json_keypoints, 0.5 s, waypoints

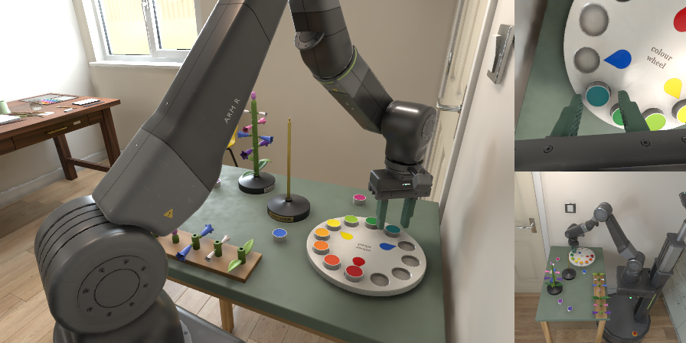R 556 -252 847, 0 0 -100, -57 82 0, 44. Base. Camera -90 -311 1258, 77 48 -43, 51 -86 -3
{"arm": {"points": [555.9, -252.4, 966.9, 574.5, -278.5, 846.9, 538.0, -225.9, 846.9]}, "base": [0.0, 0.0, 0.000]}

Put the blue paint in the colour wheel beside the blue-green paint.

{"arm": {"points": [509.5, -175.1, 996.9, 524.8, -206.8, 876.9, 495.2, -143.3, 876.9]}, "base": [-0.5, -0.5, 0.000]}
